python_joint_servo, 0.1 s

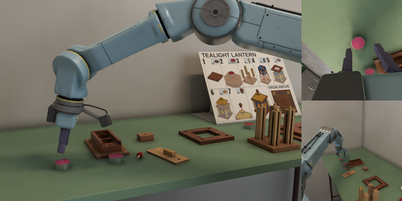R joints -29 68 12 48 -25 63 -32, 666 415 59, 12 16 -98, 79 -61 0, 50. Torso joints 502. Base. Camera 4 786 304, 69 -70 -18, -71 -70 0
arm.servo_j([-0.508, 1.183, 0.202, 0.845, -0.438, 1.093, -0.565])
arm.gripper.move(0.050)
torso.move(0.502)
base.move(0.000, 0.000, 0.000)

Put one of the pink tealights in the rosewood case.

arm.servo_j([-0.513, 1.196, 0.201, 0.846, -0.433, 1.075, -0.552])
